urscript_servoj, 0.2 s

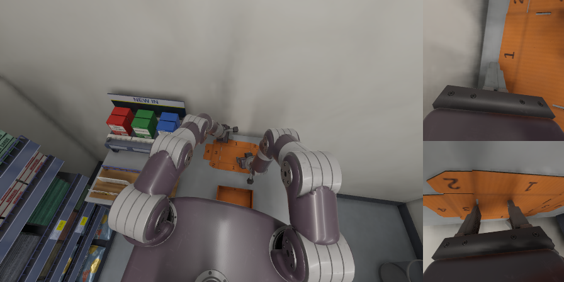R joints -14 63 51 64 -8 -35 1, 492 -63 19, 56 22 -80, -36 93 0, 60. L joints -8 90 17 41 76 23 26, 611 30 19, 36 -43 -83, -93 -5 -38, 0. Torso joints 919. Base. Camera 7 16 930, 52 11 -85, 21 -98 0
servoj([-0.2423, 1.1038, 0.8851, 1.1164, -0.1401, -0.6078, 0.0111]) # right
rq_move(92) # right
servoj([-0.1314, 1.5670, 0.2975, 0.7099, 1.3211, 0.4065, 0.4511]) # left
rq_move(255) # left
set_torso([0.919])
set_base([0.000, 0.000, 0.0000])

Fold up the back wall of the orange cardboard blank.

servoj([-0.2411, 1.1361, 0.8730, 1.0938, -0.1421, -0.5878, 0.0174]) # right
servoj([-0.1319, 1.5398, 0.3110, 0.7313, 1.3226, 0.4078, 0.4493]) # left
rq_move(254) # left
set_torso([0.918])
set_base([0.000, 0.000, 0.0003])
